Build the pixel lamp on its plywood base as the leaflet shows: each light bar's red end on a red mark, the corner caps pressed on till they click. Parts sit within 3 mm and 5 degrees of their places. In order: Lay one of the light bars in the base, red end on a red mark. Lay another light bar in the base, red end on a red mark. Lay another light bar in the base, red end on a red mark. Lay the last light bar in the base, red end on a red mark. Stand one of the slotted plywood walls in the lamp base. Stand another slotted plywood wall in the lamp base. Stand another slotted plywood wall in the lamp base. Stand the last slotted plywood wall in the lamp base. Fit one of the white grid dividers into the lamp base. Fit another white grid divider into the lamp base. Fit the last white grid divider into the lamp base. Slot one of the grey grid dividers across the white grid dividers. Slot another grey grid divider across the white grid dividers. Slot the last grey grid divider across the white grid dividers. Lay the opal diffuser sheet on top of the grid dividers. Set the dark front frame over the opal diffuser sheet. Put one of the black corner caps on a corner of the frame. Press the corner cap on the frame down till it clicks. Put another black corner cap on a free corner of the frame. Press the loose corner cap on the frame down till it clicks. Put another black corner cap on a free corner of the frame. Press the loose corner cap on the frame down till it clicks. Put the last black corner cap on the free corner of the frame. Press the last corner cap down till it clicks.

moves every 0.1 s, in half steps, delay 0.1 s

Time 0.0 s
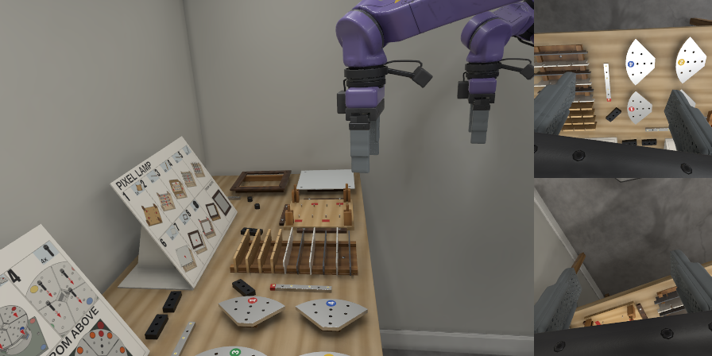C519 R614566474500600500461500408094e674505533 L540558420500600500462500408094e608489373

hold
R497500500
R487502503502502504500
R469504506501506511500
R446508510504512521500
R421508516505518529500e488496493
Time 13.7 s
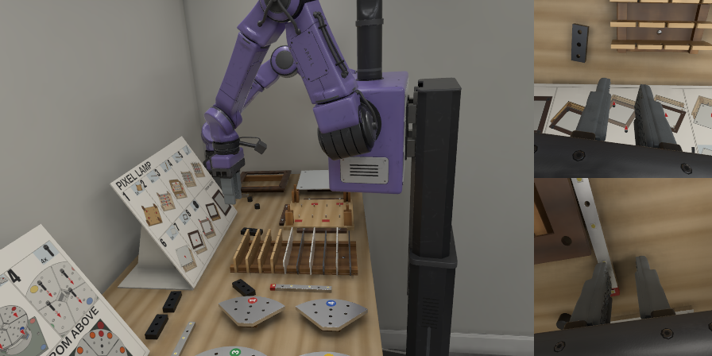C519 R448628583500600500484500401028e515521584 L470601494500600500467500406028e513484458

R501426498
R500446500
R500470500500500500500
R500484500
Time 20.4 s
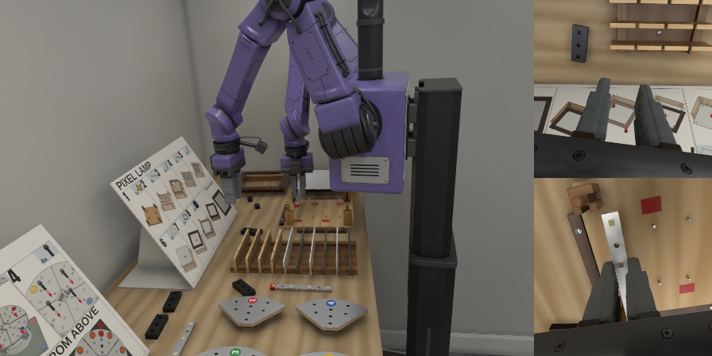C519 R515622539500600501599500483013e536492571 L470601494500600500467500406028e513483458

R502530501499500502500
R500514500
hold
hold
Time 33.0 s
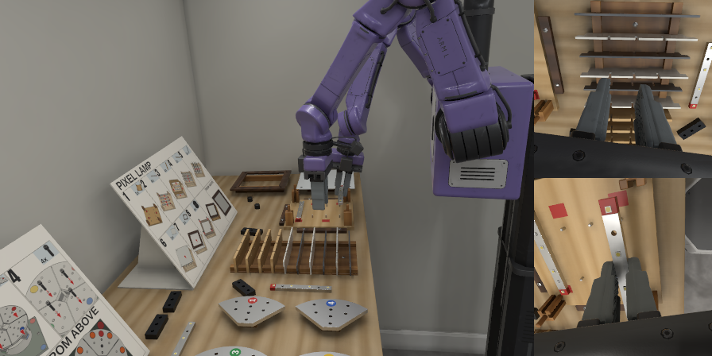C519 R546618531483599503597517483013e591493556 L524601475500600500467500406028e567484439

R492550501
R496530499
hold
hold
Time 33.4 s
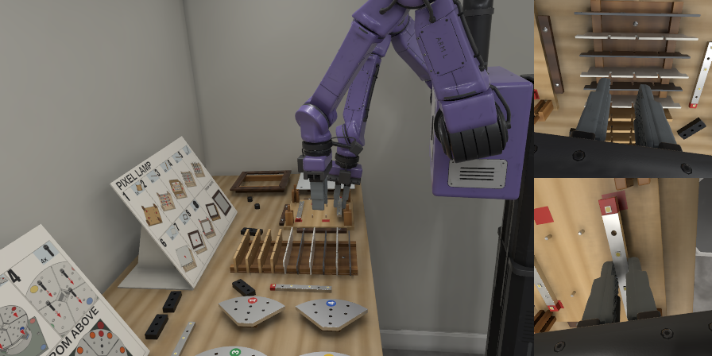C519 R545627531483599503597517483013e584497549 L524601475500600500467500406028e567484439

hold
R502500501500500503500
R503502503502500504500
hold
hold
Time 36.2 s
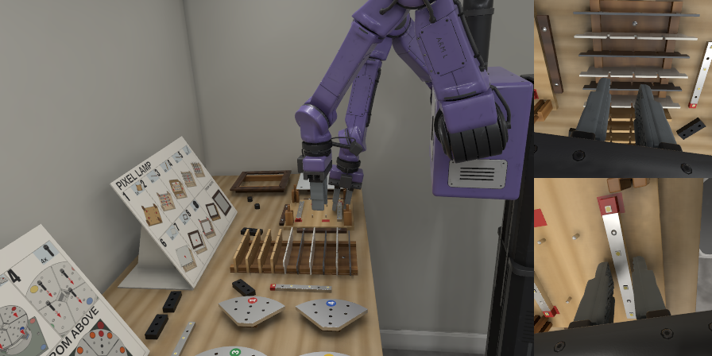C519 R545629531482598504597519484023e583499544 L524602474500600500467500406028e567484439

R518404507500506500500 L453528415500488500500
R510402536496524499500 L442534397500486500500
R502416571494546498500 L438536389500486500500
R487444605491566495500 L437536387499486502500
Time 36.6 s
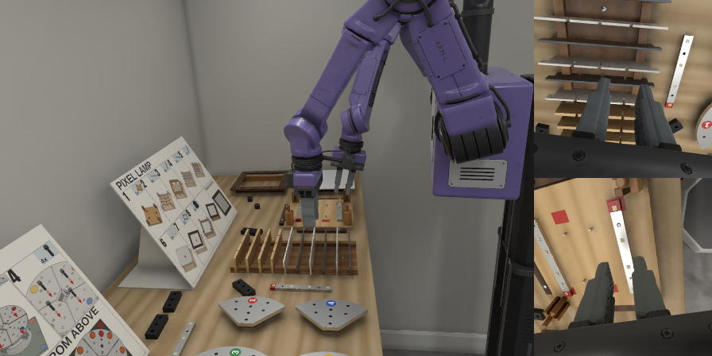C519 R547615533481598504595519477023e593491555 L516606460501600500473501404028e562485434

R481470626492578494500 L439536394499486502500
R473486635491584492500 L451530411499488502500
R472492640492586494500e511514560 L463522434499492502500
R472492640492586494500e508516558 L479512460
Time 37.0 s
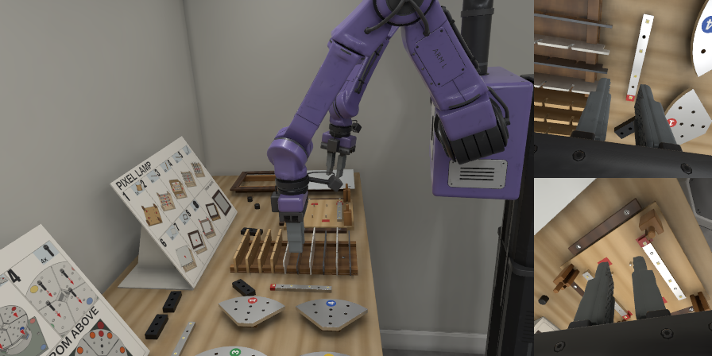C519 R544609553487599505578514439023e601489568 L507612443500600501480501402028e555490426

R474492641492586494500
R474492641492586494500
R474492641492586494500
R474492638492586494500
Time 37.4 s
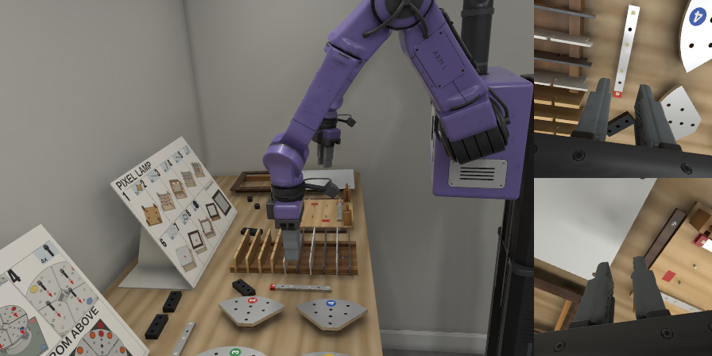C519 R539608576493600505540507409023e602492578 L505613440500600500481500402028e553491424

R472490637491584495500
R473492630493582497500
R473492622493576497500
R478494600495564496500
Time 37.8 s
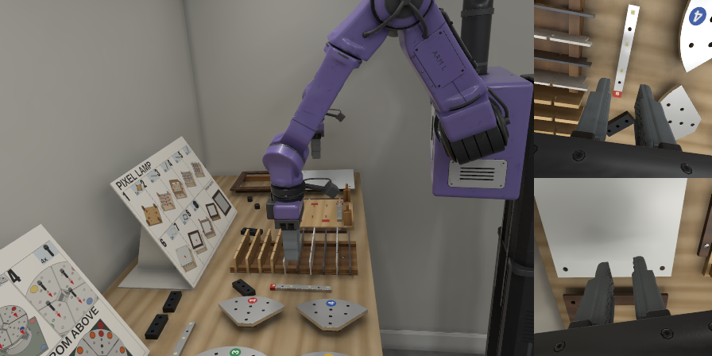C519 R535606595498600502499502400023e600497584 L505613440500600500481500402028e553491424

R485494576497548497500
R492496542498528499500
hold
R499498504
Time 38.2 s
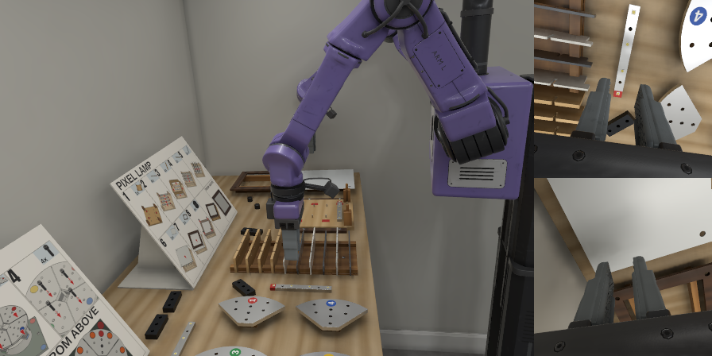C519 R532605610500600500467500405023e597501587 L505613440500600500481500402028e553491424

hold
hold
L500516500
L502534501500498500500
L503562500
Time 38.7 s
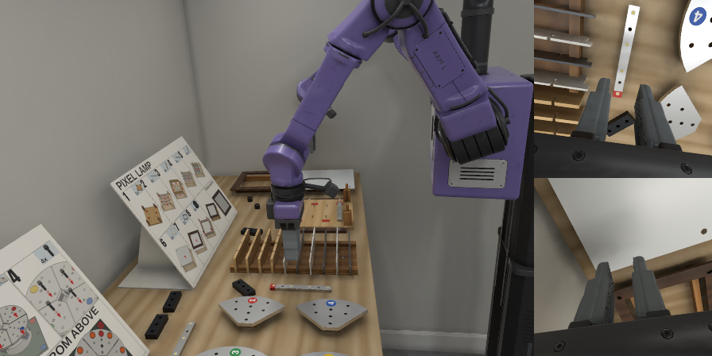C519 R532605610500600500467500406023e597501588 L505613440500600500481500402028e553491425

L503580500
L501588498
L500582500
L500566500500500500500
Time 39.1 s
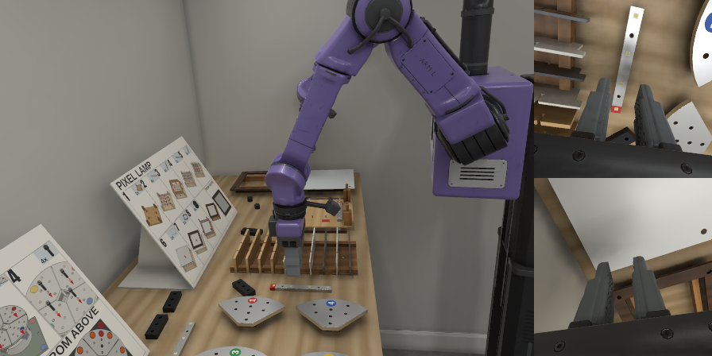C519 R532605610500600500467500406023e597501587 L505625440500600500482500402028e545497427

L500548500
L503528500
L503512500500500500500
hold
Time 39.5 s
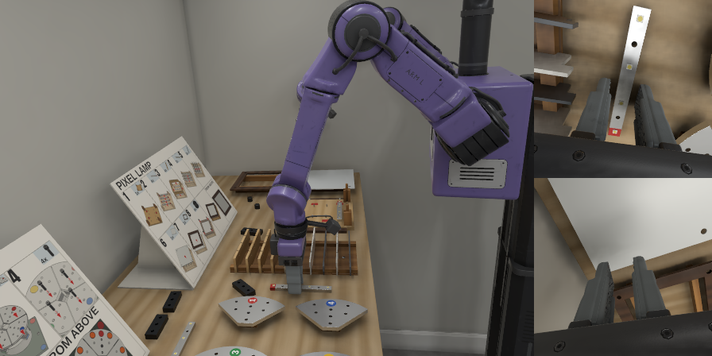C519 R532605610500600500467500406023e597501587 L505634440500600500482500402028e538503430

hold
L500500500500500500472
hold
hold
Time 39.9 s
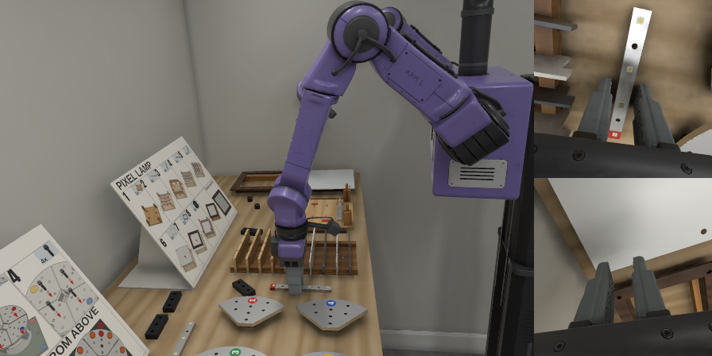C519 R532605610500600500467500406023e597501587 L505634440500600500482500402013e538503430

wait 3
L500480500
L500458500
L498424499
L500400503500502500500e567444472
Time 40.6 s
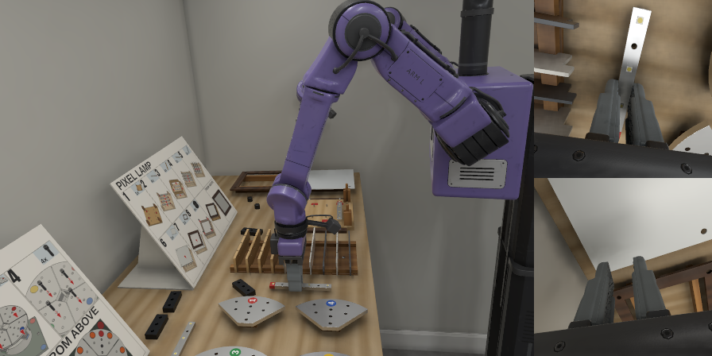C519 R532605610500600500467500406023e597501588 L505632440500600500482500402013e540501429

L505388522500510500500
L511394547500522500500
L519426582498538499500
L522460610498550499500
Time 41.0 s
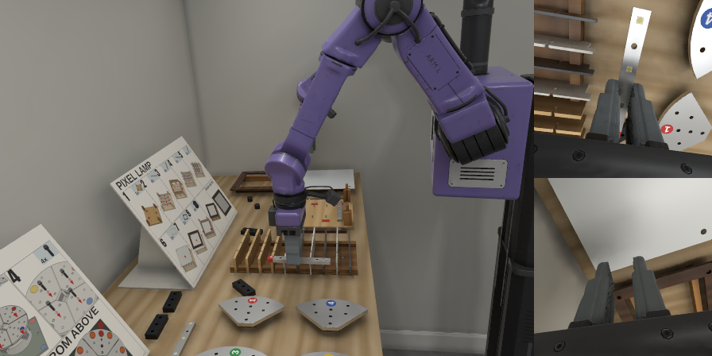C519 R532605610500600500467500406023e596501588 L506615442500600500478500403013e551492426

L528486628500558497500
L527498635501562498500
L529500636503562500500
L530500635503562500500
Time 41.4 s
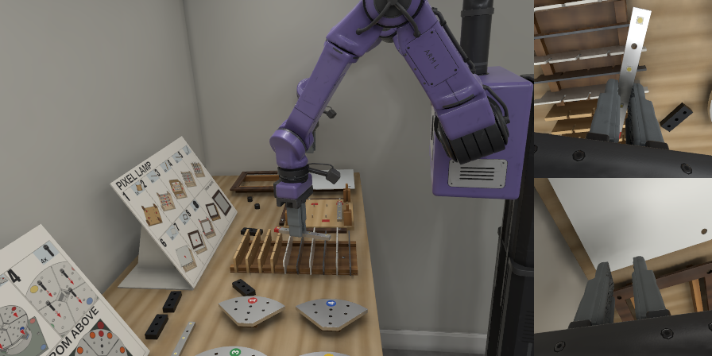C519 R532605610500600500467500406023e597501587 L510610461500600499450499413013e553490433

L530500635503562500500
L529500636503564500500
L528502638501564498500e474528554
L529502636501564498500e475532557
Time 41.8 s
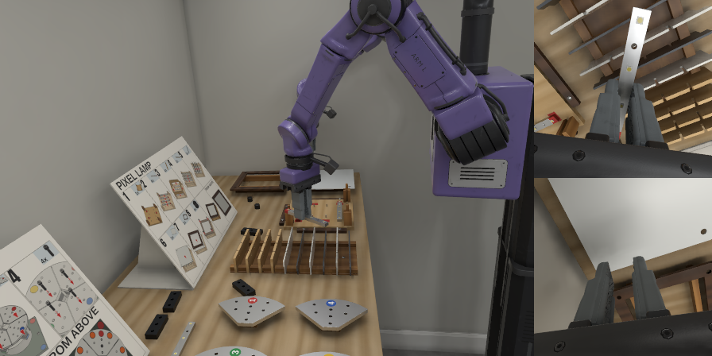C519 R532605610500600500467500406023e597501587 L514610483500600499423500436013e551492442

L529502636501562498500e477536561
L529500636503562500500e480536563
L529500636503562500500e482540567
L530500635502562501500e483546569
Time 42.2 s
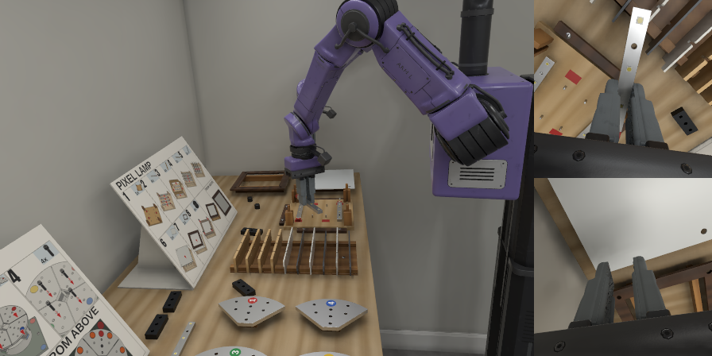C519 R532605610500600500467500406023e597501587 L518610503501600499407500463013e547498452

L529506633502562501500
L528514625502558501500
L522538600503546500500
L516562569503532500500
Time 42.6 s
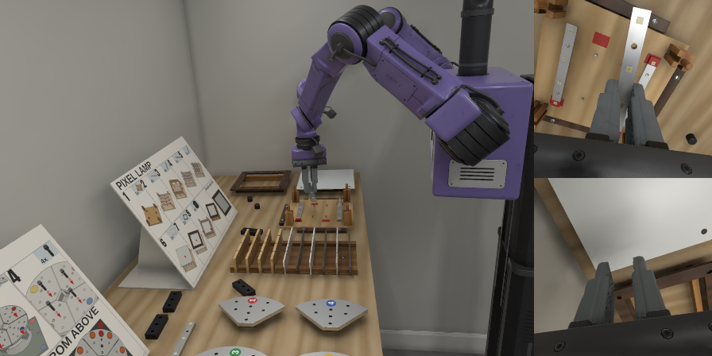C519 R532605610500600500467500406023e597501587 L523611528500600499400500502013e544506464

L508576538
L502576514
L499564502
L500550497
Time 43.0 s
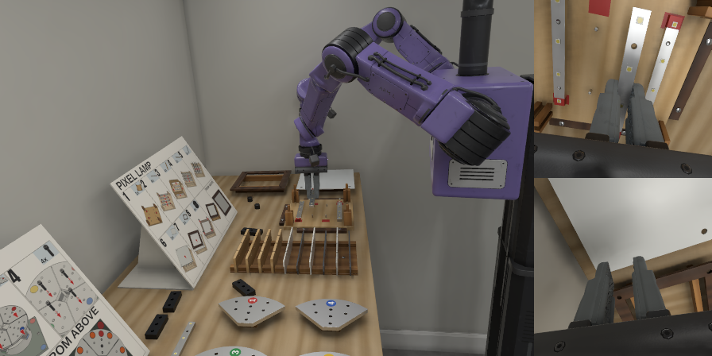C519 R532605610500600500467500406023e597501587 L525622537501600500401501517013e542516473

L498530499
hold
R500500500 L500504500
hold
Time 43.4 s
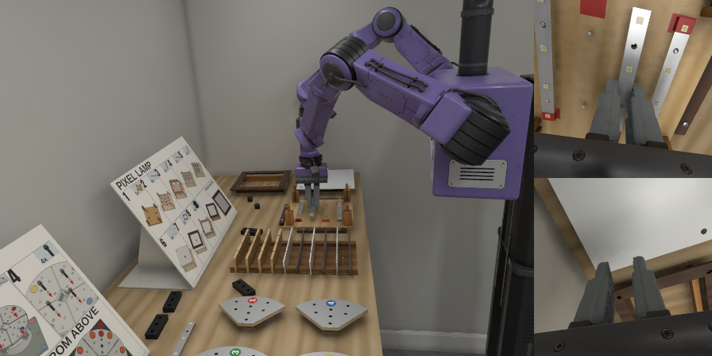C519 R532605610500600500467500406023e597501587 L525628537500600500401500516013e542519475

hold
hold
L501500498499502502500
hold
L501502498
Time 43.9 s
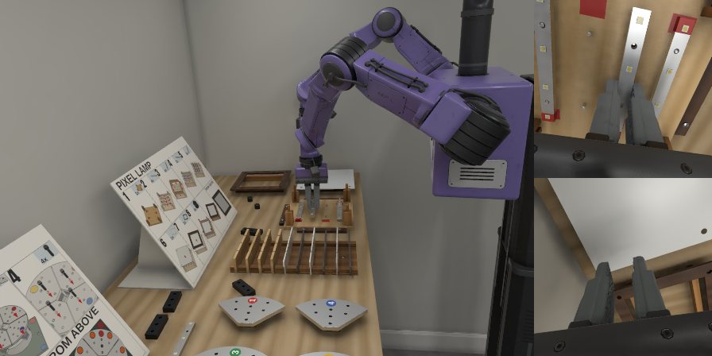C519 R532605610500600500467500406023e597501588 L525629537500600500401500517013e542519475

hold
hold
L497502500
hold
L497506500
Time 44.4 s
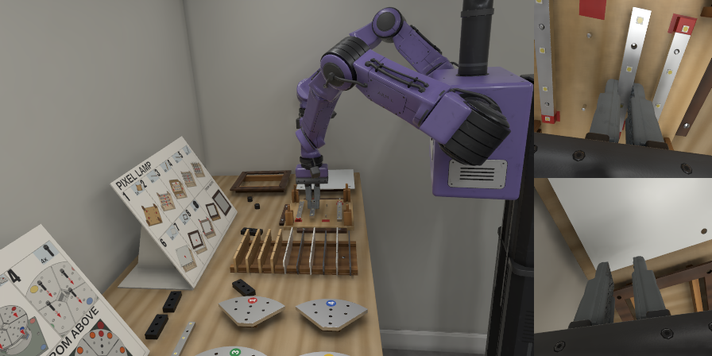C519 R532605610500600500467500406023e597501588 L525629537500600500402500517013e542519475

L500508500
L501510498e493510499
L500510500500498500500e488512496
L500510500e485514493
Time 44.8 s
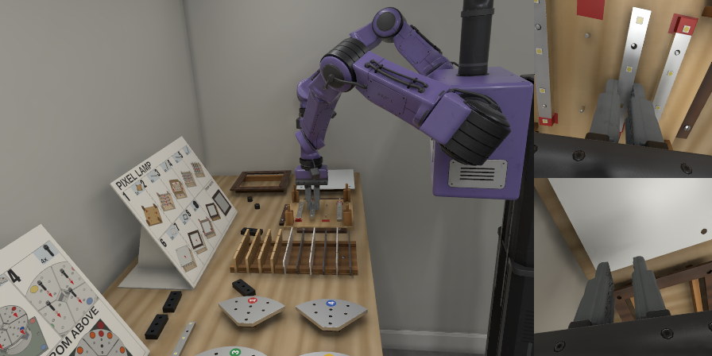C519 R532605610500600500467500406023e597501587 L525630537500600500401500517013e542520475

L500508500e487512494
hold
hold
hold
